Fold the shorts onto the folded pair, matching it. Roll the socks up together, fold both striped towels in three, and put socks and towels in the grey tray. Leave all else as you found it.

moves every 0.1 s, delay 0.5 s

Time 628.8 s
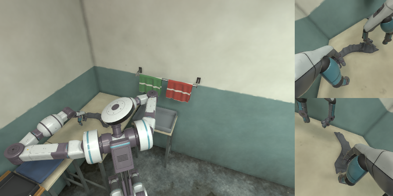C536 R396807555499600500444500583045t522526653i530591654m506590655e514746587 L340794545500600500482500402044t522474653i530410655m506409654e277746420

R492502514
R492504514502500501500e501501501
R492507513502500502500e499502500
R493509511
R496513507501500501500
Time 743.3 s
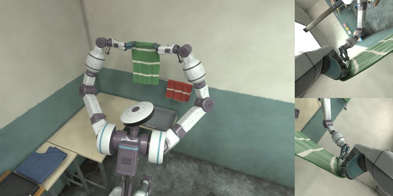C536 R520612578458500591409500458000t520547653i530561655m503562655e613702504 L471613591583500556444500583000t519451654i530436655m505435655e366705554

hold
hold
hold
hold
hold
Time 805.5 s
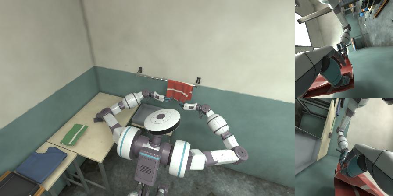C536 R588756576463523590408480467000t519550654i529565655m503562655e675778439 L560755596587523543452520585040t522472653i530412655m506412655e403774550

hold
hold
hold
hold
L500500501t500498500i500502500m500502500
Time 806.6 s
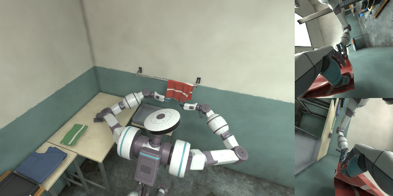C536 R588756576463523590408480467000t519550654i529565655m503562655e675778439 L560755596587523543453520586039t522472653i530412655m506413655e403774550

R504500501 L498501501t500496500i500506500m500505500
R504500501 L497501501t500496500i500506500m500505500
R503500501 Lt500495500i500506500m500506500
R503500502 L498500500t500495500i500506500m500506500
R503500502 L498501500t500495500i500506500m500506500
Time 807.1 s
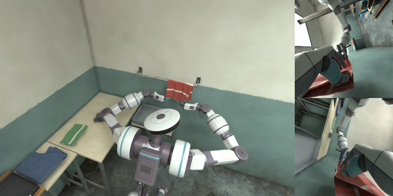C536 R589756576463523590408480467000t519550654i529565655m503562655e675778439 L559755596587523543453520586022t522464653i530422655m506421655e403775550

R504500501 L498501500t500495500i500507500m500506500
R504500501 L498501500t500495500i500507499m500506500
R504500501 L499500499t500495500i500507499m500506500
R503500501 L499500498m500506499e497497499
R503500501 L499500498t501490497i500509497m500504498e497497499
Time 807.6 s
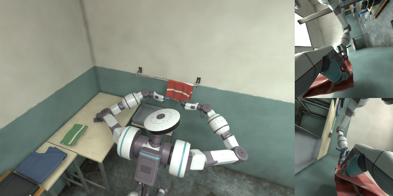C536 R591756577463523590408479467000t519550654i529565655m503562655e675778439 L557756596587523543453520586006t522457653i530432655m506430655e402775549

R503499501 L499500498t502475491i499518493m501508495e498499499
Lt504462484i498526488m501512493e500500500
Lt504459482i498527487m501513493
hold
hold
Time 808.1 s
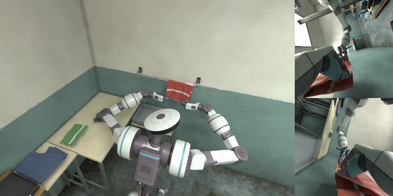C536 R593757577463523590408480467000t519550654i529565655m503562655e675779439 L557756596587523543453520586001t521457655i530435655m505436656e401775549

hold
hold
hold
hold
hold
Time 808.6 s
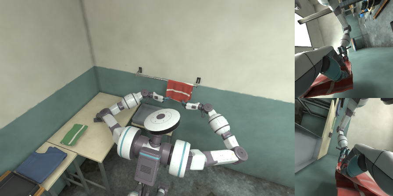C536 R594756578463523590408480467000t519550654i529565655m503562655e675779439 L557756595587523543453520586000t521455654i530435656m504439654e400775549

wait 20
R501495499501500500500e501496499 L499495498
R502489498e502493499 L497489495
R503481496501500499500e503491498 L496481492501499499500
R503476495502501499500e503489499 L495476491502499499500
R502468495502501499500e503485500 L494469491503499499500
R501464495502501499500e503483502 L495464491503499500500
R500461495503501499500e503481502 L496461493503499500500
R499461494503501499500 L497461494503499499500
R499460494503501499500 L497460494e499481502
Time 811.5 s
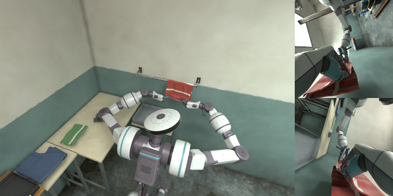C536 R595749576463522591407481467000t519550654i529565655m503562655e676775439 L555749593587522544452519586000t521455654i530435656m504439654e398771548

R499461495503501499500 L498461495502500499500e501480503
R499461495503500499500 L498460496503500499500e504481504
R499461496502500499500 L498461497503499499500e505481504
R499461497502500499500 L498461498502499499500e505482504
R499460497502500499500 L498460498502500499500e507483505
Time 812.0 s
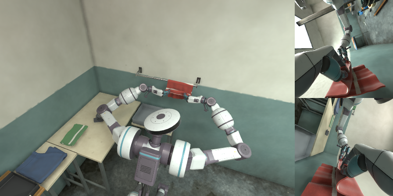C536 R595730574465519592407484468000t519550654i528565655m503562655e677767440 L553730589587519546451516586000t521455654i530435656m504439654e397763549

R500460498502501499500 L499460499502500499500e508480505
R501460499502501499500 L499460499502500499500e509480505
R501460498502500500500 L498460499502500499500e508481504
R500460498502500500500 L498460498502500499500e509480504
R499460498503500499500 L499460498502499499500e510479504
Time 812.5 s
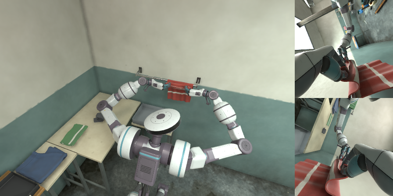C536 R594708571466516593406487467000t519550654i528565655m503562655e677757444 L552708588587515548450513586000t521455654i530435656m504439654e399752551

R500460497 L499460498502499499500e509479503
R500460497502500500500 L498460497502500499500e509480503
R499460497502501500500 L498460497502500499500e510480502
R498461496502501499500 L498461496502500499500e509479501
R498460495503500499500 L498461495502500499500
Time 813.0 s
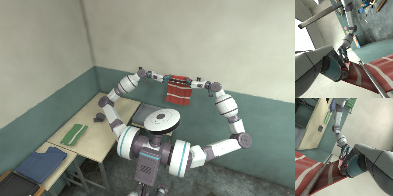C536 R594684571466512593406490467000t519550654i528565655m503562655e675745451 L552684587587512548451510586000t521455654i530435656m504439654e405739554

R499461494 L497461494502499499500
R498460493502500500500e493477506 L497460494e508479499
R497462492502501499500e494475503 L497461492502500499500e507477497
R497461490503501499500e493477504 L496461490502500499500
R497461489e492477505 L496461490502499499500
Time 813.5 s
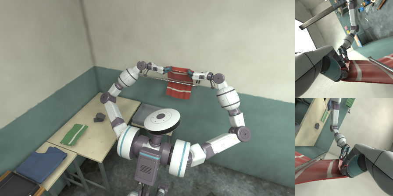C536 R594662569466510594406493467000t519550654i528565655m503562655e672733457 L551662585587510548451507587000t521455654i530435656m504439654e411728556

R496462489502500500500e492477503 L496462490502499499500
R495463488503500499500 L495463488503500498500
R495464486503501499500 L494464485503500498500
R494465483503501499500 L493465482503499499500
R493467480504500499500e494480496 L492467479503500499500e509485498
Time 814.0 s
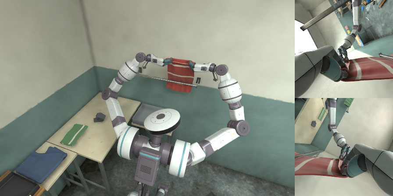C536 R592640564466507594406495467000t519550654i528565655m503562655e667720461 L549640581587507549451505587000t521455654i530435656m504439654e416715555

R493471479 L492471480503500498500e508490499
R494477482502501500500 L494477483
R496484488502501500500 L495483488502499499500
R497489492502500500500 L496489492
R499495496 L498495496
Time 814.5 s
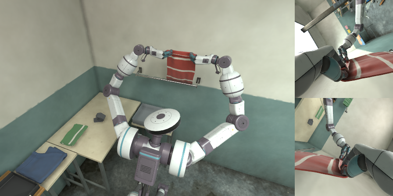C536 R589623557466503594406498467000t519550654i528565655m503562655e663710463 L546622573587503549451502587000t521455654i530435656m504439654e420706553

hold
hold
hold
R500500500
hold
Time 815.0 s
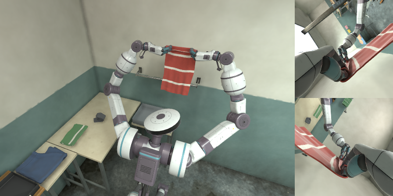C536 R586612550467500594406500467000t519550654i528565655m503562655e661703461 L543612566587500549451500587000t521455654i530435656m504439654e423701552

hold
hold
hold
hold
hold
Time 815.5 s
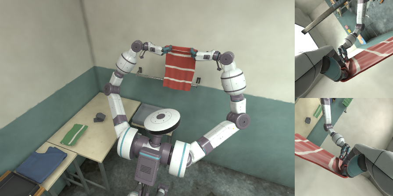C536 R587612550467500594406500467000t519550654i528565655m503562655e661703461 L544612566587500549451500587000t521455654i530435656m504439654e423700551

hold
hold
hold
hold
hold
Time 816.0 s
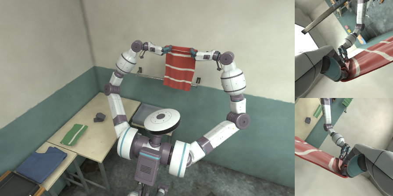C536 R587612550467500594406500467000t519550654i528565655m503562655e661703461 L544612566587500549451500587000t521455654i530435656m504439654e423700552

hold
hold
hold
hold
hold
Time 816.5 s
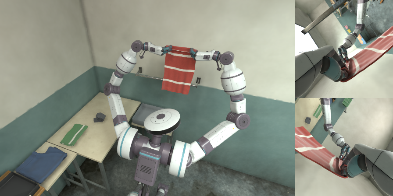C536 R587612550467500594406500467000t519550654i528565655m503562655e661703461 L544612566587500549451500587000t521455654i530435656m504439654e423700552

hold
hold
hold
hold
hold
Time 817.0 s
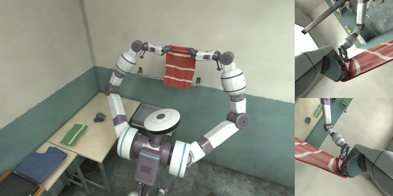C536 R587612550467500594406500467000t519550654i528565655m503562655e661703461 L544612566587500549451500587000t521455654i530435656m504439654e423700552

hold
hold
hold
hold
hold
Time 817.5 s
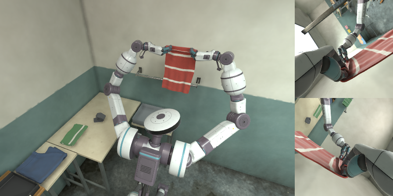C536 R587612550467500594406500467000t519550654i528565655m503562655e661703461 L544612566587500549451500587000t521455654i530435656m504439654e423700552

hold
hold
B500500503
B500499509
B500498516
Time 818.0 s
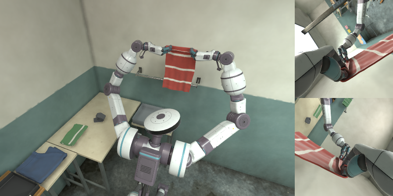C536 R587612550467500594406500467000t519550654i528565655m503562655e661703461 L544612566587500549451500587000t521455654i530435656m504439654e423700552

B500497523
B500496530
B500495536
B500494543
B500493549
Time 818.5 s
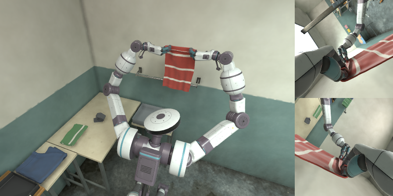C536 R583612551464500593407500464000t519550654i528565655m503562655e660703465 L540612567586500552448500586000t521455654i530435656m504439654e419700549

B500493555
B500492560
B501491565
B501491569
Li498528487 B500491573
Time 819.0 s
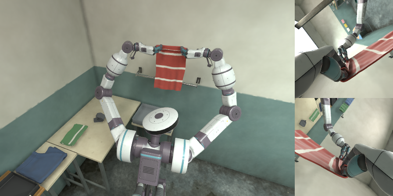C536 R564612561451500587413500451000t519550654i528565655m503562655e653703486 L519612569577500564436500577000t521455654i530435656m504439654e402701534

B500490576
B501489579
B501489581
B500489582
B500489583
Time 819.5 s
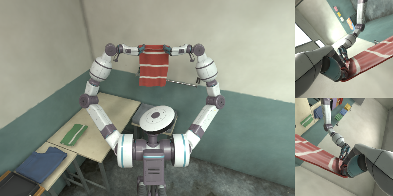C536 R529613570431500572428500431000t519550654i528565655m503562655e633703520 L483612567559500581419500559000t521455654i530435655m504439654e379701504

B501489584
B501489583
B501489582
B500489580
B500489578
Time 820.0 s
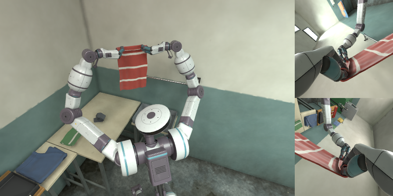C536 R484612569412500548452500412000t519550654i528564655m503562655e599703553 L441612552531500595405500531000t521454654i531436655m503438654e361701460

B501490576
B501491573
B500491568
L499500500 B500491563
B500492559
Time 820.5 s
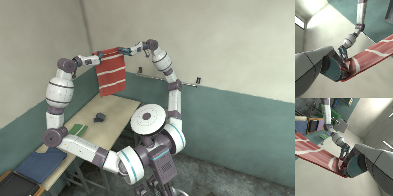C536 R441612554402500518482500402000t519550654i528564654m503562655e556703574 L406612525501500600400500501000t520454653i531436655m503438654e358701413

L502499500 B500493554
B500494548
B501495541
B501495535
B500496528
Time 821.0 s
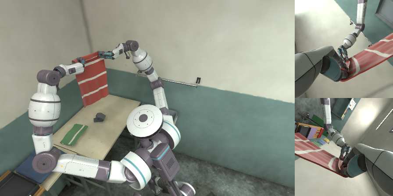C536 R411612532400500493507500400000t519550654i528564654m503562655e517703580 L384612495476500597403500476000t520453653i531436655m503438654e366701374

B500497522
B500498514
Ri500477489 B500499507
hold
hold
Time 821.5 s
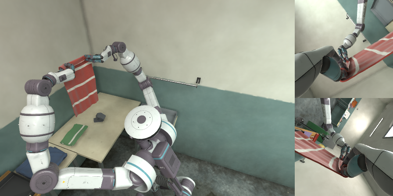C536 R397612517402500479521500402000t519550654i528564654m503562655e497703580 L376612476462500593407500462000t519453653i531437655m503438654e374700356

hold
hold
hold
hold
L500500500
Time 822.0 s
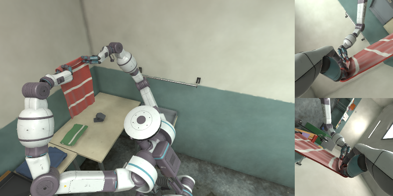C536 R394612513403500476524500403000t520550654i531563654m503562655e490703579 L374612471459500591409500459000t519453653i531437655m503438654e378700350

hold
hold
hold
hold
hold
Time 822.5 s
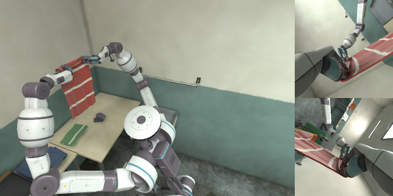C536 R394612513403500475525500403000t520550654i531563654m503562655e490703579 L374612471459500591409500459000t519453653i531437655m503438654e378700350

hold
hold
hold
hold
hold
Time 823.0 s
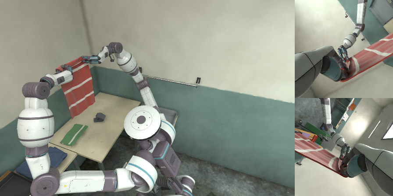C536 R394612513403500475525500403000t520550654i531563654m503562655e490703579 L374612472459500591409500459000t519453653i531437655m503438654e378700350

hold
hold
hold
hold
hold
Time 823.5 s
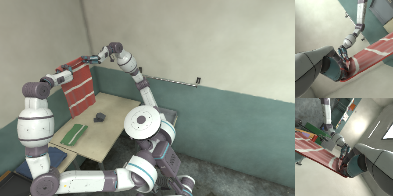C536 R394612513403500475525500403000t520550654i531563654m503562655e490703579 L374612472459500591409500459000t519453653i531437655m503438654e378700350

R502505500500500499500 L502505500500500499500
R505510500499500498500 L505510500499499498500
R508516501499500497500 L508516500498499497500
R511521502498500496500 L512521500498499497500
R513527502498500495500e519517513 L513528500498499496500e502511481
R514532502498499494500e522518513 L515532501498499494500e503511478
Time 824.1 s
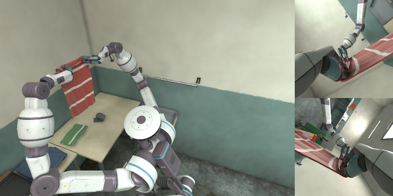C536 R394613513403500475525500403000t520550654i531563654m503562655e490703579 L374612472459500591409500459000t519453653i531437655m503438654e378700350

R515533501498499494500e522521513 L515533500497499494500
R514533501497500494500e521521512 L515534500497499494500
R513534502498500494500e522520511 L515534500497499494500
R513534502498499494500e522520510 L514534499497499494500
R513534501498499493500e521517508 L514534499496499494500
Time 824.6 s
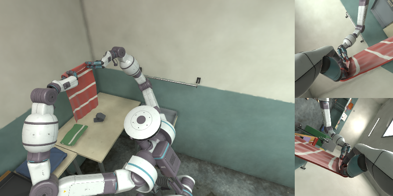C536 R400624513403506476524495403000t520550654i531563654m503562655e496710584 L380624472457506590410505457000t519453653i531437655m503438654e378705343

R513534500497499493500e522519508 L514535499496499494500
R512534500497499493500e522518507 L513535499497499494500
R512535500498499493500e523517506 L513535499497499493500
R511535500498500493500e522517505 L513535499497499493500
R511534500498500493500e522515504 L513534498497499494500
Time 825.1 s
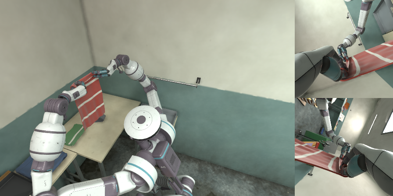C536 R407643514404515475523488404000t520550654i531563654m503562655e508720590 L388643472455515588412513454000t519453653i531437655m503437654e380711332

R511534500498499493500e521514503 L513534498497498494500
R512534499498499493500e523515503 L514534498496498494500
R512534499498499493500e524513502 L514534498496499494500
R511534500498499493500e525511501 L514534497497499493500
R510534500498499493500e523512501 L513534498497498493500
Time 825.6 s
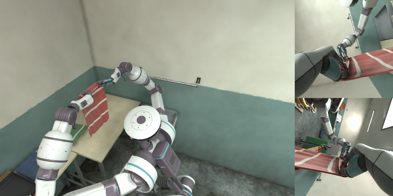C536 R414665513407526474521479405000t520550654i531563654m503562655e523732594 L396665471456526586416521450000t519453653i531437655m503437654e383717321

R509535499498499493500e522513501 L512534498497498494500
R508535499498499493500e522510499 L511535498497498494500
R507536500498499493500 L508536498496498493500
R505536500498500493500 L506536499496498493500
R502536501498500492500 L503536500497499494500
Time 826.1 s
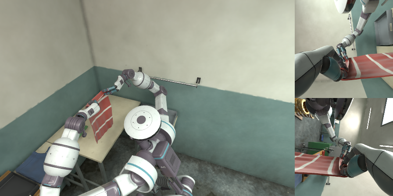C536 R420684513411536471520473406000t520550654i531563654m503562655e536739595 L403684470456536582421528446000t519453653i531437655m503437654e388720313

R500536501498500492500 L501537500497499493500e504509492
R499537501498500492500 L499537500496499492500e503509492
R499537500498500492500 L499536500496499493500e502509495
R497536501498501492500 L497536501496499493500e500511497
R489532505498501493500 L488532504497500494500e498511500
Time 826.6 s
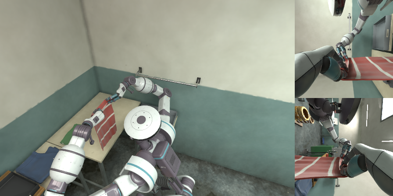C536 R424704512417546469517467407000t520550654i531563654m503562655e547745594 L408704469458545579426534441000t519453653i531437655m503437654e390725308

R480528508498500494500 L479528507498500495500
R473524510499500495500 L472524510498500495500
R470522511499500496500 L469521511498500496500
R470520512499500496500 L470520511498500497500
R471520511499501496500e476505502 L471520510498499496500
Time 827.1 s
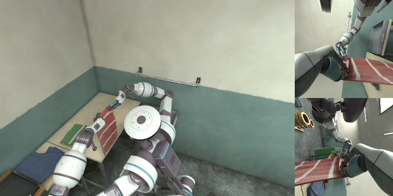C536 R422724513423555467511461409000t520550654i531563654m503562655e551748593 L406724470464555575432539438000t519452653i531437655m503437654e391731306

R471520511499501496500e478504502 L471521510498499496500e493511509
R472521510499501497500 L472522510499500497500e492511511
R472523510499501497500 L472523510499499497500e493511509
R473524511500501496500 L472523510498499497500e492512511
R473523511500501496500 L472523510498499497500e492512511
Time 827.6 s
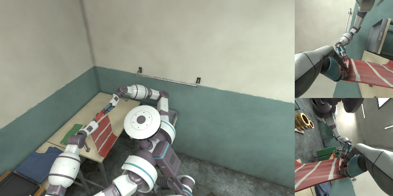C536 R406736519429561465508457410000t520550654i531563654m503562655e538752595 L390736476469561573435543437000t519452653i531437655m503437654e386739311

R472523510499501497500 L472523510498499497500e492513511
R472523510499501497500 L472522510498499497500e492513512
R473523510500501496500 L472523510498500497500e492513513
R473522510500501496500 L471522510499500497500e493513512
R472523510499501497500 L472523510499499497500
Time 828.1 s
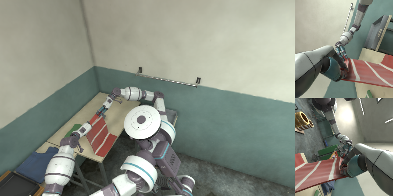C536 R391749524433565464504455411000t520550654i531563654m503562655e526756595 L375749481473565571438545435000t519452653i531437655m503437654e381746317

R472524511499501497500 L472524510498499497500
R472523511500501496500 L472523510498499497500
R472522510500501496500e476504495 L472523510498499497500
R472523509500501497500 L472522510498499498500e493508516
R472523510500501497500 L472523510498499498500
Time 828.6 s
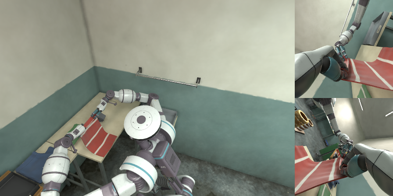C536 R376762530437568463501453412000t520550654i531563654m503562655e513761594 L360762487477568569441547434000t519452653i531437655m503437654e377753325

R473524511500501496500 L472522510498499497500
R472523511500501496500 L472524510497499497500
R473522510500501497500e475505491 L473523510498499497500e494508519
R476520508500501497500e478504491 L476520509498499498500
R480516507e481502492 L480517507498499499500
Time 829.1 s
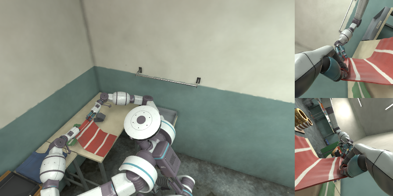C536 R361775535442572463497452412000t520550654i531563654m503562655e498766590 L345775493480572566445548432000t519452653i531437655m503437654e373761334

R485512505501501498500e486501494 L485512505499499499500
R490508504 L490508503499499499500
R495504502500501499500 L495503501
hold
hold
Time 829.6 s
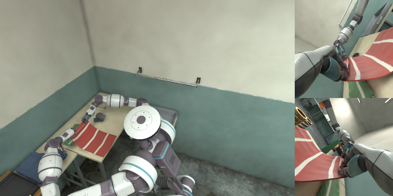C536 R347787540446575462494452413000t520550654i531563654m503562655e484769585 L331787498483576563448548429000t519452653i531437655m503437655e370766345

hold
hold
R502502500500500499500 L501502500500500499500
R504505500500500498500 L503505500499500498500
R506507499499500496500 L506508499498500497500
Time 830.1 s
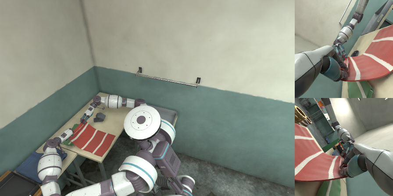C536 R345789542447576463492452413000t520550654i531563654m503562655e481770584 L329789499484576563448548429000t519452653i531437655m503437655e369767347

R508509498499501495500 L509509499497499496500
R511511497499501494500 L511511498497499494500
R514512496499500493500 L514511496497500493500
R515512496498500493500e508497504 L516511495497500493500
R515511496498500493500e509497504 L516510495497499494500
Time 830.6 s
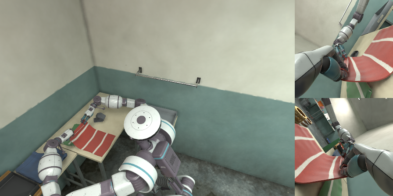C536 R346791541449578463491452413000t520550654i531563654m503562655e482770584 L330791499486577562450548428000t519452653i531437655m503437655e369767347

R516508496498500493500 L516510495496499494500
R517509496499499493500 L517510495497500494500
R516509496499499494500 L516509495497500495500e502497493
R515510496499500494500 L516510495497499495500e502496493
R515510496498500494500 L516510495497499494500e502498494
